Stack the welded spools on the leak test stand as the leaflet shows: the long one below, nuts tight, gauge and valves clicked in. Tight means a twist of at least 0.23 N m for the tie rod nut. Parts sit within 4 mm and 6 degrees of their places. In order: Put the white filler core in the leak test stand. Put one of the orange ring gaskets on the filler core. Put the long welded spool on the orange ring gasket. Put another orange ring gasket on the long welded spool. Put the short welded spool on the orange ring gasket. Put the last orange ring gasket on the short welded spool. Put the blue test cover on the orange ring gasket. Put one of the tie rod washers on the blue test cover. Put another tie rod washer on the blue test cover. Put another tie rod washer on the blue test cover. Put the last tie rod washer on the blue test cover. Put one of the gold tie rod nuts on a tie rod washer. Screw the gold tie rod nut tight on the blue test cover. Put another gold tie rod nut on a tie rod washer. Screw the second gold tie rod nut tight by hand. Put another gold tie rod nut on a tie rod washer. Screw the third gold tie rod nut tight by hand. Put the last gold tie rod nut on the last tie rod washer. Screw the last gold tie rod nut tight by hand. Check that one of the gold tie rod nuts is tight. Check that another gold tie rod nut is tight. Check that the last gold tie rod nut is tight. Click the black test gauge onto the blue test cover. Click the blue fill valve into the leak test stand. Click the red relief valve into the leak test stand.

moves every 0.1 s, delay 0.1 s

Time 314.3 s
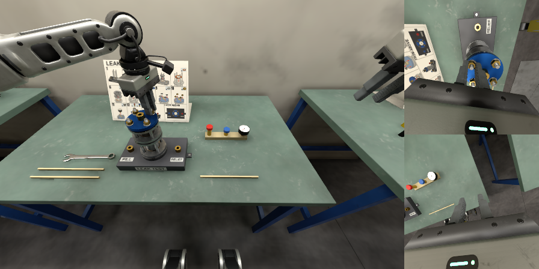C546 R597544321505597526598500481029e628522251 L457569341500600500453500412016e404524293 E500546

L501500500501553500500
L501500500500553500500
L501500500500553500500
L501500500500553500500e499499499
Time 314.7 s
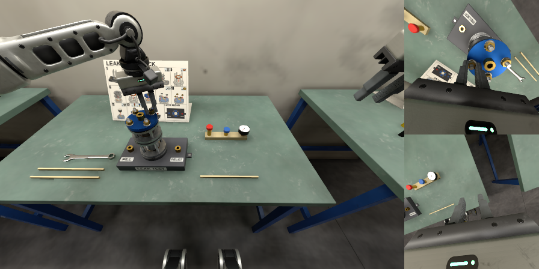C546 R597544321505597526598500481029e628522251 L457569341500600501407500463016e404524293 E500546

L501500500500552500500
L500500500500551500500
L500500500500535500500
L500500500500513500500
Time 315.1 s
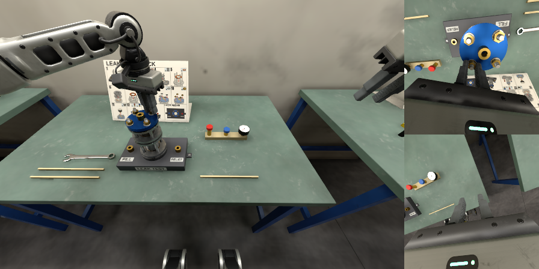C546 R597544321505597526598500481029e628522251 L457569341500600500412500547016e404525293 E500546

hold
L500500500500500500500
L500500500500500500515
L500500500500500500508
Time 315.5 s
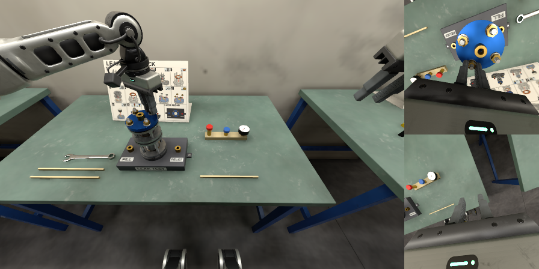C546 R597544321505597526598500481029e628522251 L457569341500600500414500551016e404525293 E500546

hold
hold
L500500500500499500500
L500500500500482500500
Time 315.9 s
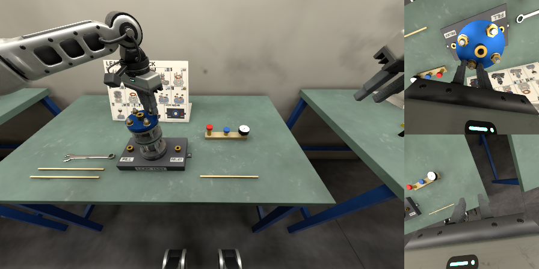C546 R597544321505597526598500481029e628522251 L457569341500600500414500551024e404525293 E500546

L500500500500460500500
L500500500500450500500
L500500500500448500500
L500500500500447500500e500495499
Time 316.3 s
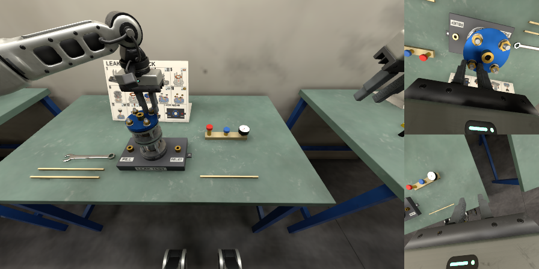C546 R597544321505597526598500481029e628522251 L457569341500600500401500484024e404525293 E500546

L500500500500447499500
L500500500500448499500
L500500499499448500500
L500500500499447500500
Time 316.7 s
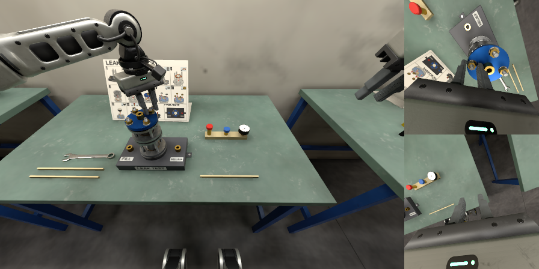C546 R597543321505597526598500481029e628522251 L457569341501600501435501424024e404523293 E500546

L500500500500447500500
L500500500500448500500
L500500500500448500500
L500500500500447500500e499496499
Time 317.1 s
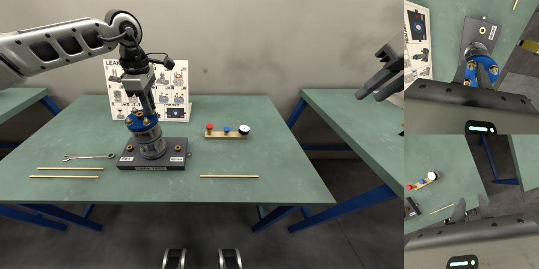C546 R597543321505597526598500481029e627522251 L457569341500600500519500402024e404522293 E500546

L500500500500447500500
L500500500500447500500
L500500500500448500500
L500500500500448500500
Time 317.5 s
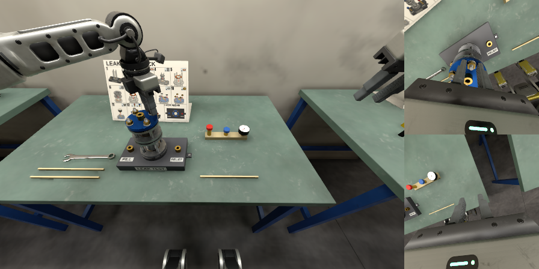C546 R597544321505597526598500481029e628522251 L457569341500600500579500438024e404522293 E500546

L500500500500447500500e500495499
L500500500500447500500
L501499500500448499500
L500500500500448499500
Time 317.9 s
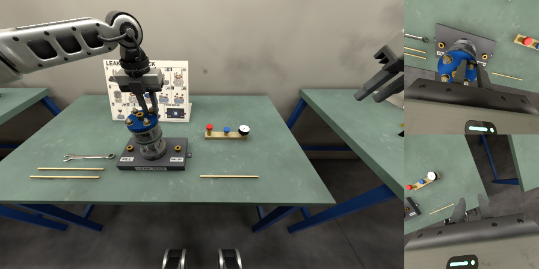C546 R597544321505597526598500481029e628522251 L458569341501600501597499523024e404520292 E500546

L499500500499447500500
L500500500499447500500
L500500500500448500500e500495499
L500500500500448500500
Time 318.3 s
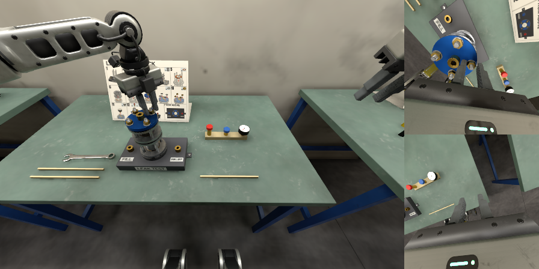C546 R597544321505597526598500481029e628522251 L457569341501600500551499586024e404519292 E500546

L500500500500449500500
L500500500500465500500
L500500500500486500500
hold
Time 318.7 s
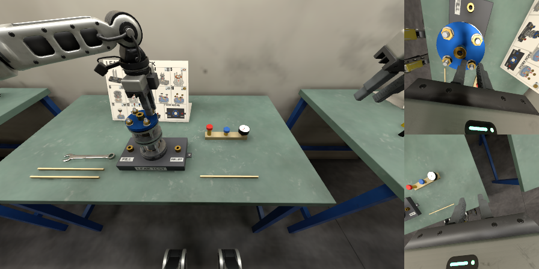C546 R597544321505597526598500481029e628522251 L457569341500600501502499600024e404518292 E500546

hold
L500500500499501500476
hold
L500500500500500500500
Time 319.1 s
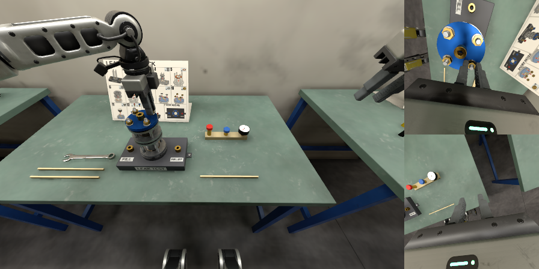C546 R597544321505597526598500481029e628522251 L457569341500600500502500600016e404518292 E500546

hold
L500500500500501500500
L500500500500518500500
L500500500500540500500
L500500500501551500500
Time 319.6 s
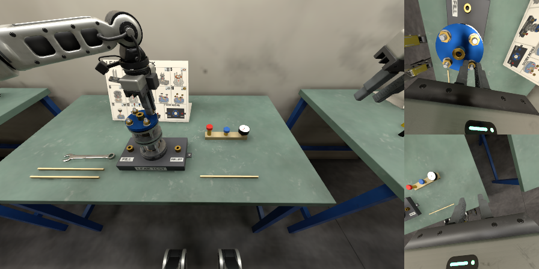C546 R597544321505597526598500481029e628522251 L457569341500600500521500598016e404518292 E500546

L500500500501553500500
L500500500500553500500e500500500
L500500500500554500500
L500500500501554500500
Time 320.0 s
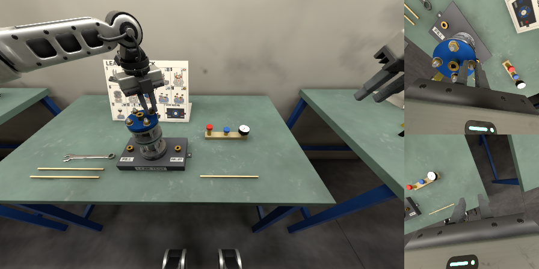C546 R597544321505597526598500481029e628522251 L457569341500600500591500542016e404520293 E500546

L500500500501553500500
L500500500500553500500
L501500500500553500500
L501500500500554500500
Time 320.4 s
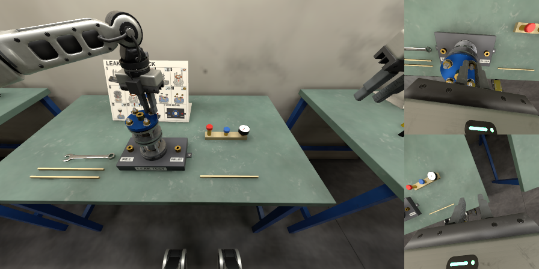C546 R597544321505597526598500481029e628522251 L457569341500600500593500464016e404522293 E500546

L501500500500554500500
L500500500500553500500e499500499
L500500500500553499500
L501500500500554499500
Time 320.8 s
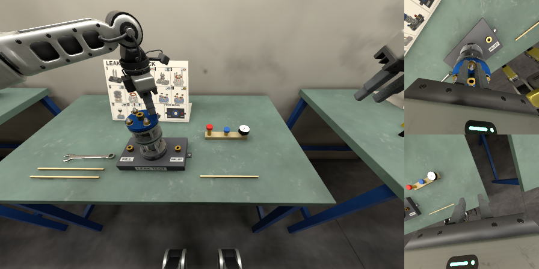C546 R597544321505597526598500481029e628522251 L457569341500600500546500411016e404522293 E500546

L501500500500554500500
L501500500500553500500
L501500500501552500500
L501500500500535500500
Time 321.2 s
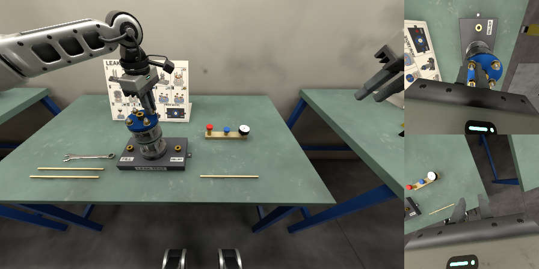C546 R597544321505597526598500481029e628522251 L457569341500600500467500406016e404523293 E500546

L501500500500514499500
hold
hold
L501500500500505500500
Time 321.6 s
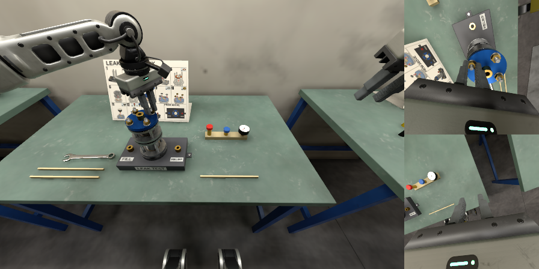C546 R597544321505597526598500481029e628522251 L457569341500600500447500415016e404524293 E500546

L501500500500511500500
L501500500500513500500
L501500500500513500500
L501500500500513500500
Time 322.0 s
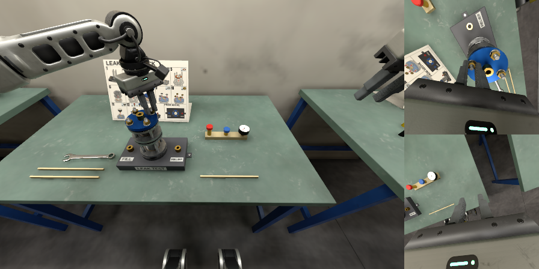C546 R597544321505597526598500481029e628522251 L457569341500600500434500425016e404524293 E500546

L501500500500514500500e498497498
L501500500500514500500
L501500500500513500500
L501500500500510500500
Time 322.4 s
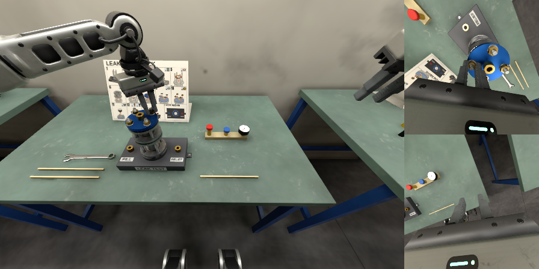C546 R597544321505597526598500481029e628522251 L457569341500600500420500440016e404523293 E500546

L501500500500506500500
L501500500500505500500
L501500500500505500500
L501500500500505500500
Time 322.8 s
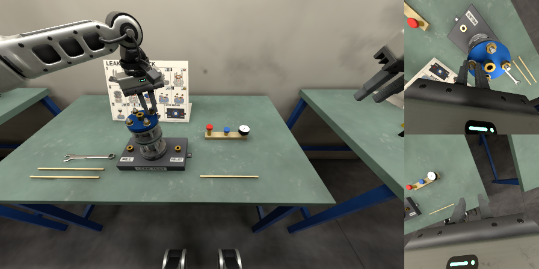C546 R597544321505597526598500481029e628522251 L457569341500600500415500448016e404524293 E500546

L501500500500505500500
L501500500500508500500
L501500500500511500500
L501500500500510500500
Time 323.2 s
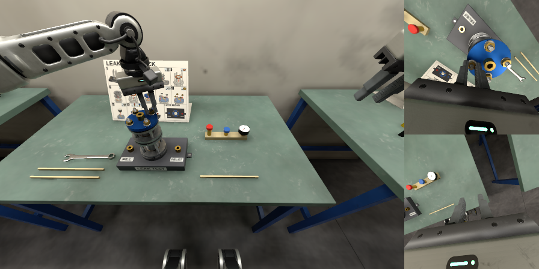C546 R597544321505597526598500481029e628522251 L457569341500600500409500459016e404524293 E500546

L501500500500507500500
L501500500500506500500
L501500500500506500500
L501500500500505500500
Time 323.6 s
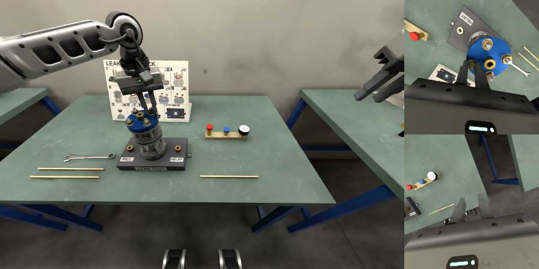C546 R597544321505597526598500481029e628522251 L457569341500600500406500466016e404524293 E500546

L501500500500506500500
L501500500500510500500
L501500500500513500500
L501500500500514500500
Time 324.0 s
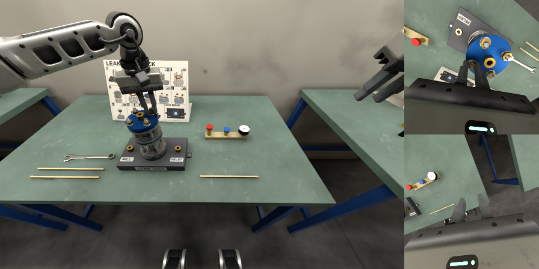C546 R597544321505597526598500481029e628522251 L457569341500600500403500476016e404524293 E500546

L500500500500514500500
L500500500500497500500
hold
hold
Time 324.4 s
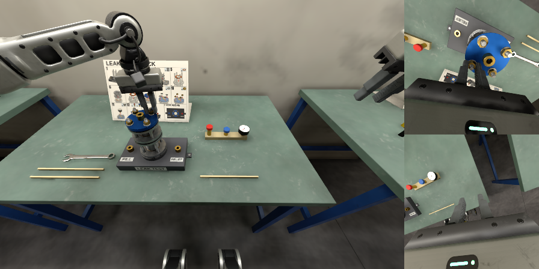C546 R597544321505597526598500481029e628522251 L457569341500600500402500482016e404524293 E500546

hold
hold
L500500500500504500500
L500500500500508500500
L500500500500511500500
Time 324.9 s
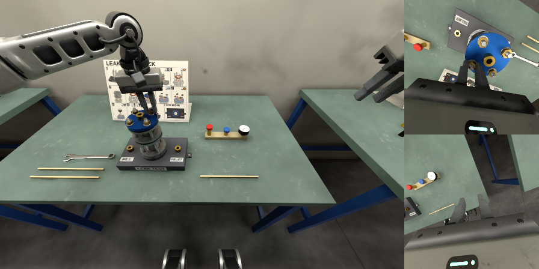C546 R597544321505597526598500481029e628522251 L457569341500600500401500486016e404524293 E500546

L500500500500512500500
L500500500500509500500
hold
hold
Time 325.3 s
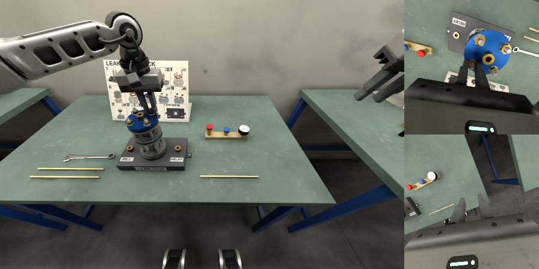C546 R597544321505597526598500481029e628522251 L457569341500600500400500496016e404525293 E500546

hold
hold
L500500500500502500515
L500500500500502500510
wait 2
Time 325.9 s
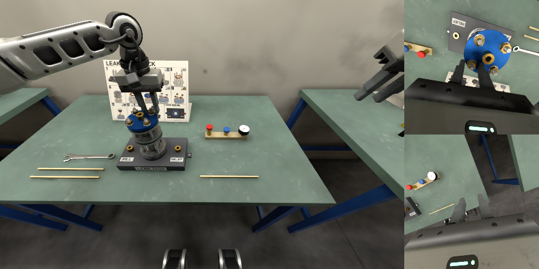C546 R597544321505597526598500481029e628522251 L457569341500600500400500497026e404525293 E500546

hold
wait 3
L500491500
L498482500500499500500
L489482500500494500500
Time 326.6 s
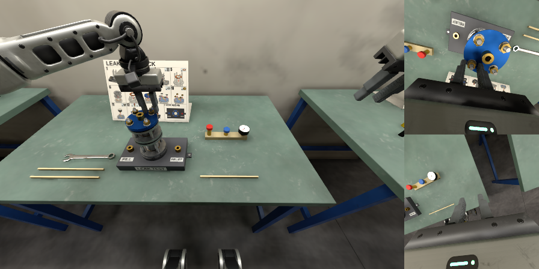C546 R597544321505597526598500481029e628522251 L457567341500600500400500498026e404523293 E500546

L479488499500489501500
L471495500500487501500
L470501500500487500500
L480509500500491500500
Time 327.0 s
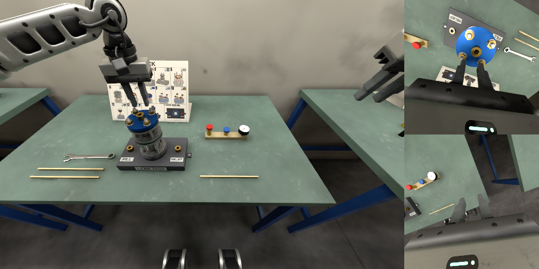C546 R597544321505597526598500481029e628522251 L449562341500600500401500484026e400522290 E500546

L493515500499496500500
L499515500
L500512500
L500507500
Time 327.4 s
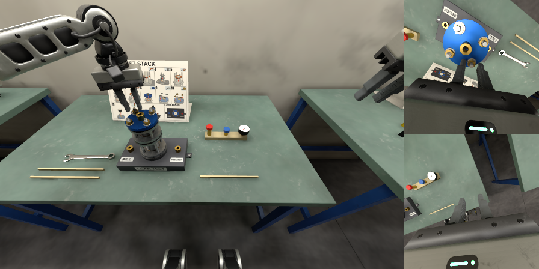C546 R597544321505597526598500481029e627522251 L444568341500600499403500476026e397525288 E500546

hold
hold
L500500500500500500474
hold
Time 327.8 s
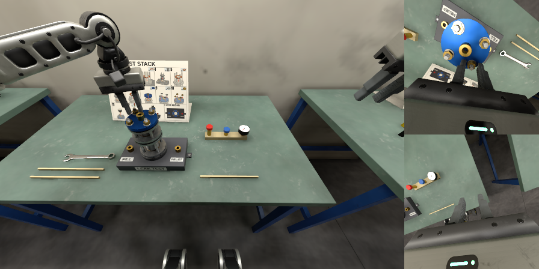C546 R597544321505597526598500481029e628522251 L444569341500600500403500476025e397525288 E500546

hold
hold
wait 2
L500500500500506500500
L500500500500512500500
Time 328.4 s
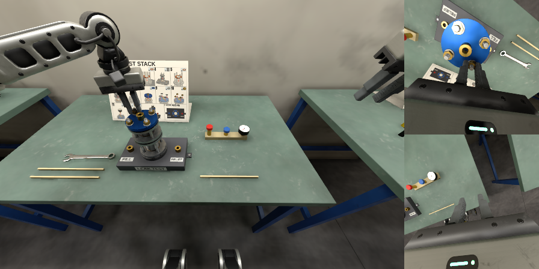C546 R597544321505597526598500481029e628522251 L444569341500600500403500476016e397525288 E500546

L500500500500515500500
L500500500500515500500
L500500499500515500500
L500500499500515500500
